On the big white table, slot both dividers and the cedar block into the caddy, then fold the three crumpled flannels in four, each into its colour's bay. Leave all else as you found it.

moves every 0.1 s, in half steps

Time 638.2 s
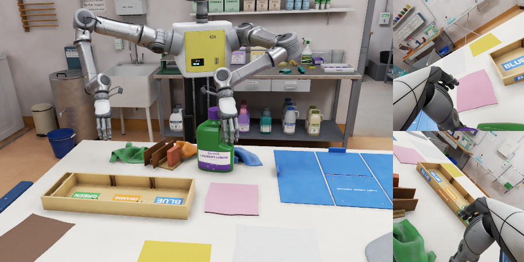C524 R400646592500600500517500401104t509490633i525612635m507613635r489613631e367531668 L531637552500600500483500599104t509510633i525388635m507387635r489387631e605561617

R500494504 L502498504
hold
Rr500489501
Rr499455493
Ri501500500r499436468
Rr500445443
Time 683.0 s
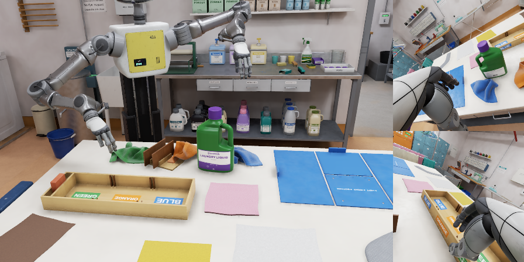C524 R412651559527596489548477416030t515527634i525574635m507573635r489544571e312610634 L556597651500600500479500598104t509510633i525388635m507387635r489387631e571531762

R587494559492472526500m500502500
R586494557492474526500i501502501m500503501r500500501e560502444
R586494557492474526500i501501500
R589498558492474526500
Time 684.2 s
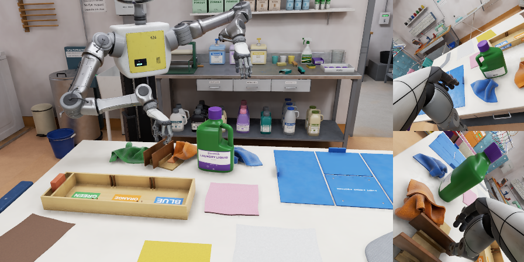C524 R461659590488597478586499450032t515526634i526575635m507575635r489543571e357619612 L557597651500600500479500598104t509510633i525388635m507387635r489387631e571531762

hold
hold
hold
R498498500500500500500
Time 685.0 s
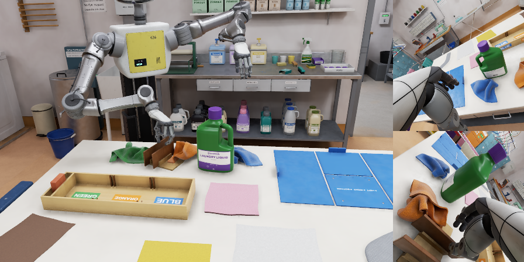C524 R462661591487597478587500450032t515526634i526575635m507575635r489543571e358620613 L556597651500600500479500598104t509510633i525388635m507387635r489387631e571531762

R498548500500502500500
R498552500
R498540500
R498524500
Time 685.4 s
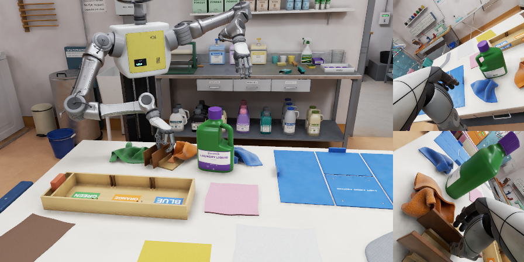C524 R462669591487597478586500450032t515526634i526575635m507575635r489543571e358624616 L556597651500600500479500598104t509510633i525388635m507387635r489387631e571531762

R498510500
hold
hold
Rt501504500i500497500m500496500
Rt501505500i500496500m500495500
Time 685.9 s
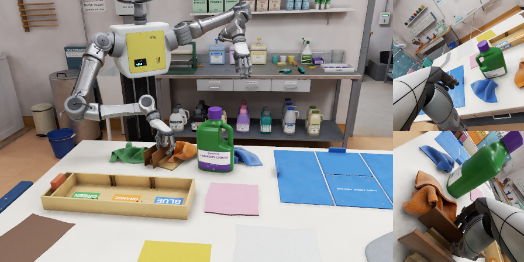C524 R462672591487597478586500450031t515527634i526574635m507574635r489543571e358625617 L556597651500600500479500598104t509510633i525388635m507387635r489387631e571531762

Rt501505500i500496500m500495500
Rt501504500i500496500m500495500
Rt501504500i500496500m500495500
Ri500496500m500495500
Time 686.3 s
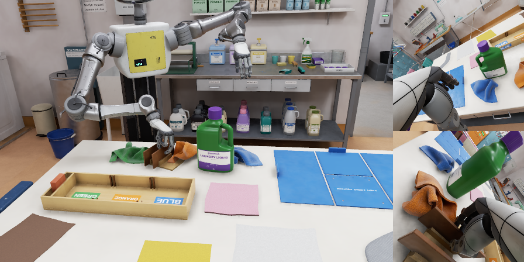C524 R462672591487597478586500450019t516533634i526569635m507567635r489543571e358625617 L556597651500600500479500598104t509510633i525388635m507387635r489387631e571531762

Rt501504500i500496500m500495500
Rt501504500i500496500m500495500
Ri500495500m500495500
Rt501504500i500495500m500495500
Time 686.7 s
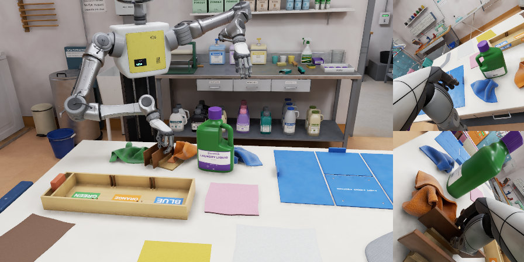C524 R462672591487597478586500450009t516537634i526564635m507561636r489543571e358625617 L556597651500600500479500598104t509510633i525388635m507387635r489387631e571531762

Rt501504500i500495500m500495500
Ri500495500m500495500
Rt500499500i500495500m500500499
Rt500502500i499498500m500498499
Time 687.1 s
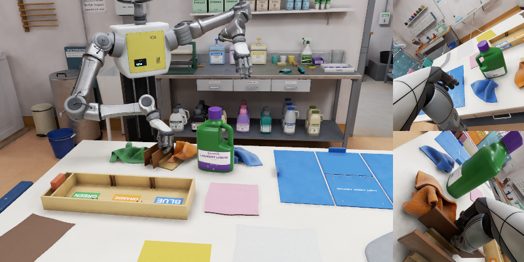C524 R462672591487597478586500450004t516538635i526558636m507558636r489543571e358625617 L556597651500600500479500598104t509510633i525388635m507387635r489387631e571531762

Rt501507498i499499499m500496498r500500499
Rt501513496i499498498m499494497r500500497
Rt502515495i499495498m499493497
Rt501514496i499495498r500500497
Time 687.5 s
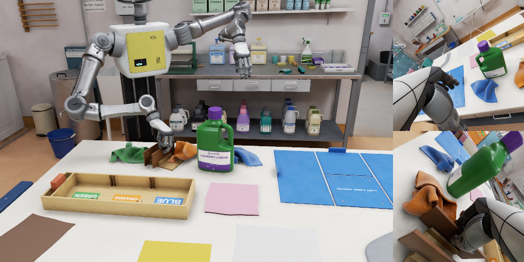C524 R462672591487597478586500450002t517540634i526558635m506558636r489544569e358625617 L556597651500600500479500598104t509510633i525388635m507387635r489387631e571531762

Rt501513496m500492497r500500497
Rt501513496r500500497
Rt501513495r500500497
Rt501513495r500501497
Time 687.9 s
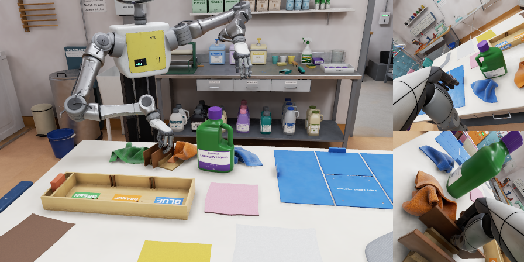C524 R462672591487597478586500450001t517540634i526558635m507557636r489544565e358625617 L556597651500600500479500598104t509510633i525388635m507387635r489387631e571531762

Rt501513495r500501497
Rt501513496r500501497
R496500503t501513496r500501497
R494500501t501513496
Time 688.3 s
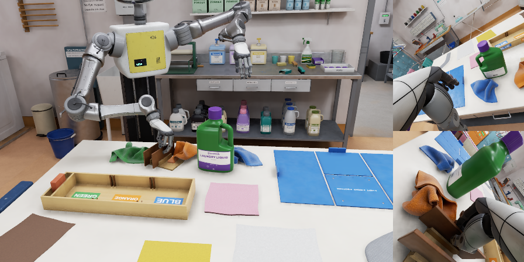C524 R462672591487597478586500450001t517540634i526558635m507557636r489545562e358625617 L556597651500600500479500598104t509510633i525388635m507387635r489387631e571531762

Rt501513495m499493496r500501499
Rt501513496r500501499
Rt501513496
Rt501513496
R496498501t501513496
R496490501t501513496
R496476501t501513496
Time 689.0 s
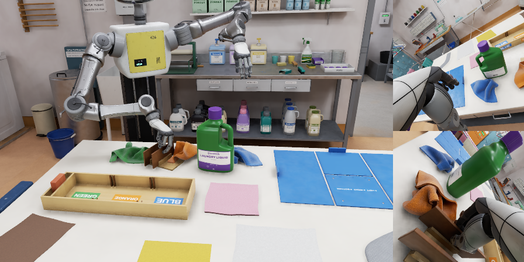C524 R461671591487597478586500450001t517540634i526558635m507557635r489546560e357625617 L556597651500600500479500598104t509510633i525388635m507387635r489387631e571531762

R498450500t501513496
R498430500t501513496e503466471
R493416495t501513496
R485416482500498500500t501513495m499492496
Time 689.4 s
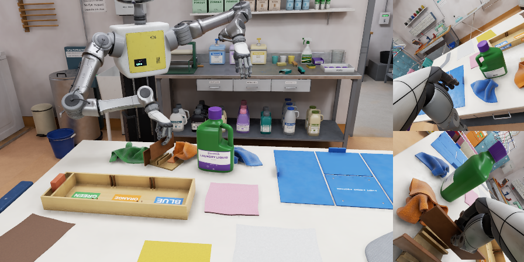C524 R461659590487597478586500450001t517540634i526558635m507557635r489546560e357619612 L556597651500600500479500598104t509510633i525388635m507387635r489387631e571531762

R467434459500494500500t501513495
R451460439500490500500t500513495
R438482421500486500500t500513496
R431492412500486500500t500513496
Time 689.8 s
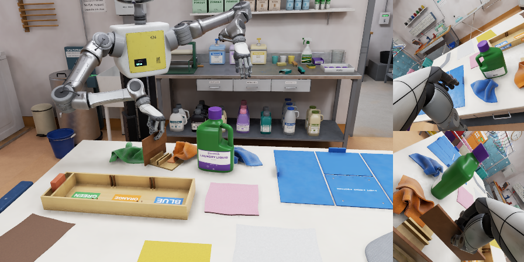C524 R453649579489597477590500456001t517540634i526558635m507557635r489546560e348609608 L556597651500600500479500598104t509510633i525388635m507387635r489387631e571531762

R428496406502486500500t500513496
R428498406500486500500t500513496i499496499
R428496406500486498500t500513496
R428498408500486498500t500513496
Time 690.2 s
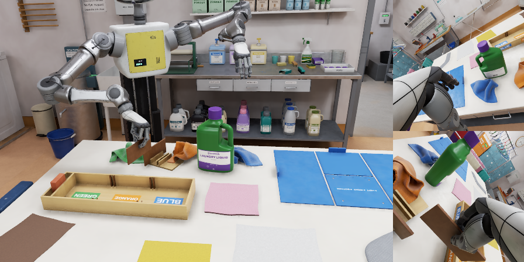C524 R438649559491597476594500465001t517540634i526559635m507557635r489546560e336598607 L556597651500600500479500598104t509510633i525388635m507387635r489387631e571531762

R428496408500486498500t500512496i499495498
R430498408500484500500t500512496
R430496408500484500500t500512496
R430496408498486500500t500513496
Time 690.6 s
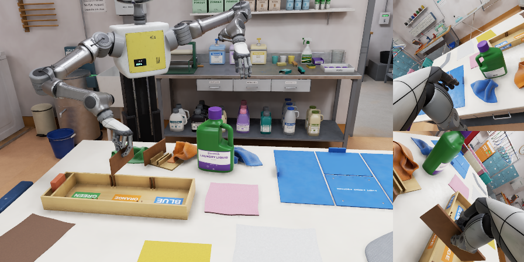C524 R424649539494597476597500476001t517540634i526559635m507557635r489546560e331586606 L556597651500600500479500598104t509510633i525388635m507387635r489387631e571531762

R433498412498486500500t500513496
R436502417500488500500t500512496
R449512437500490500500t500513496
R465522457498492500500t500513495
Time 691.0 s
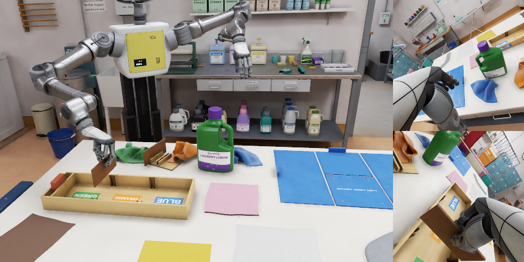C524 R411651522497597475599499484001t517540634i526559635m507557635r489546560e334583603 L556597651500600500479500598104t509510633i525388635m507387635r489387631e571531762

R482526479t500513495e525512490
R493522493t500512496
R498510502t500512496
R501502504t500512496
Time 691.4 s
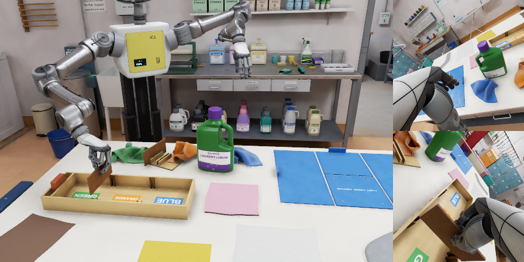C524 R409655519497597475599499486001t517540634i526559635m507557635r489546560e336584602 L556597651500600500479500598104t509510633i525388635m507387635r489387631e571531762

Rt500513496
Rt500513496
Rt500513496
Rt500513496
R501498504t500512496
Rt500512496
R501496504t500513496
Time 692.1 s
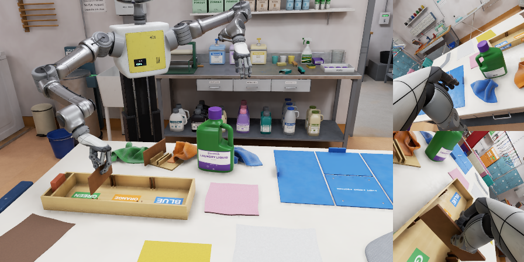C524 R409655519497597474599500486001t517540634i526559635m507557635r489546560e336584602 L556597651500600500479500598104t509510633i525388635m507387635r489387631e571531762

Rt500513496
Rt500513496i499496499
Rt500512496
R498498502502498500500t500512496
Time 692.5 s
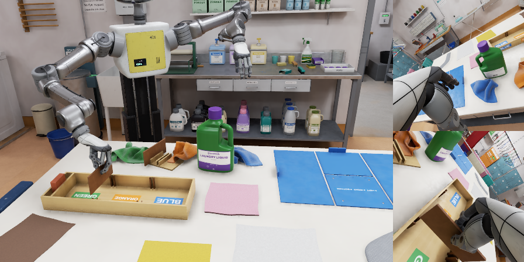C524 R410655519497597474599500486001t517540634i526559636m507557635r489546560e336584602 L556597651500600500479500598104t509510633i525388635m507387635r489387631e571531762

R500498502504496499500t500512496i499495498
R500498500506494499500t500512496
R500500500508492497500t500512496
R498500500510492496500t500512496
